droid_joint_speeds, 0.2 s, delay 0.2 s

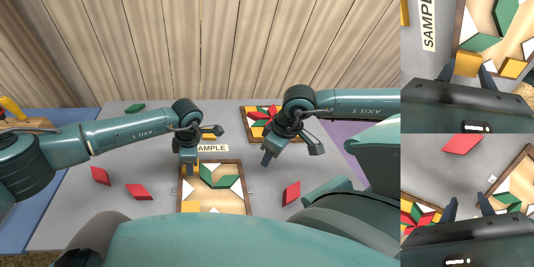R joints 85 93 -106 133 -104 75 22, 278 -361 96, 0 0 -100, -34 94 0, 47. L joints 77 -11 -98 73 -100 81 -30, 386 -141 61, 0 0 -100, -91 42 0, 53. Torso joints 436. Base. Head -26 48. Camera 100 -35 542, 60 -30 -74, -44 -90 0

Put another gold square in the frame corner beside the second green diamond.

[0.00, 0.00, 0.00, 0.00, 0.00, 0.00, 0.00, 0.57, -0.01, 0.00, -0.01, -0.01, 0.00, -0.01, -0.01, 0.61, 0.000, 0.000, 0.000, 0.00, 0.00, 0.00]
